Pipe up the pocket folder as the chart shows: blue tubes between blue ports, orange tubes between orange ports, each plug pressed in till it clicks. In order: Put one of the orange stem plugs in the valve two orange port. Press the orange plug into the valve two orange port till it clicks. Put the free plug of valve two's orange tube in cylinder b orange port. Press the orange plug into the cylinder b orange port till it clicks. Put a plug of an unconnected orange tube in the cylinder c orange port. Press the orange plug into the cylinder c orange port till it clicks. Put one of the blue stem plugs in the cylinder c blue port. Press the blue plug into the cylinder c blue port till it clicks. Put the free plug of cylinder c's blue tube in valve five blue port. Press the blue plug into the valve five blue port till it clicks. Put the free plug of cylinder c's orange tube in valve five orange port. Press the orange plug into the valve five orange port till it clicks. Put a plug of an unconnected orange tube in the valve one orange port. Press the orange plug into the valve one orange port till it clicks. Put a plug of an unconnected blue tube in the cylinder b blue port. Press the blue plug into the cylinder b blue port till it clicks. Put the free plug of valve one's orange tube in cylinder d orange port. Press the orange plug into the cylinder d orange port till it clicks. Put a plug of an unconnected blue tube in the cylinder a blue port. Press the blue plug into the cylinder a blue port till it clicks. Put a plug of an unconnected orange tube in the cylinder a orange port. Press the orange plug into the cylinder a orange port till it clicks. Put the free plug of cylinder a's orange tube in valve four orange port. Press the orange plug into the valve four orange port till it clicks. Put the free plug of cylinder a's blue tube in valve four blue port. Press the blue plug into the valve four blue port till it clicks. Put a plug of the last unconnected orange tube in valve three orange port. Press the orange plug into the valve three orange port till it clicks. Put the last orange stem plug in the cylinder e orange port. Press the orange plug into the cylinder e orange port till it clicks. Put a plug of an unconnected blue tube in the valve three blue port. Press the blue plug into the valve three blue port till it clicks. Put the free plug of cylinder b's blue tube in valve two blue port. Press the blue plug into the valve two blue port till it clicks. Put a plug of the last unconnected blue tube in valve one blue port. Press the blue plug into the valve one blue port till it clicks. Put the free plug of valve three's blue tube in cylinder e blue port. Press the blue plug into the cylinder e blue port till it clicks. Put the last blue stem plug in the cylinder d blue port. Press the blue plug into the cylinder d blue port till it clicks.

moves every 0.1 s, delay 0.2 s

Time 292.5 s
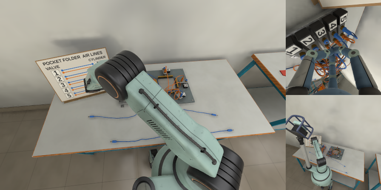C560 R467662366550570551548429551002t500494642i510502644m490502644e486557297 E495560

R501504500
R504504501
R504503501
R501502501t500505497
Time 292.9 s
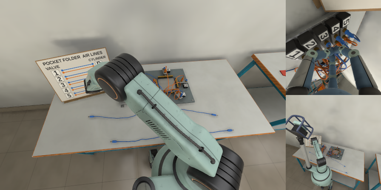C560 R466665366550571550548429552002t500494642i510502644m490502644e485559298 E495560

R498502500
R499503499
R500503500
R501505500m517496490
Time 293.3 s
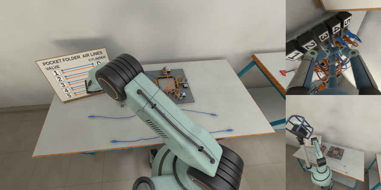C560 R466666366550571550548429552002t500494642i510502644m490502644e485560298 E495560

R501507500
hold
hold
hold
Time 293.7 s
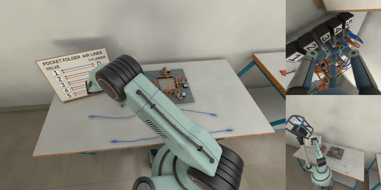C560 R466667366550571550548429552002t500495642i510503644m490503644e485561298 E495560

R500504500t500507495i480492486m520493487
R500505500t500508495i481492488m519493488
R501504500498500502500t500503499i493497497m507497497
R501501501495500505500t500498501i501500500m499500500
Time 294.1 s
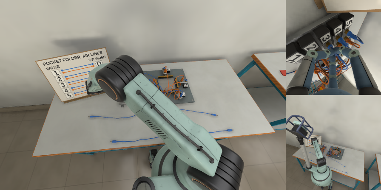C560 R466668366550571550548429552001t500495641i510503644m490503644e485561298 E495560

R503497502487500511500t500496501i502501500m498501500
R504491503480500518500i502501500m498501500
R505486505475501524500
R505485506473501526500t500501500i499501500m501500500
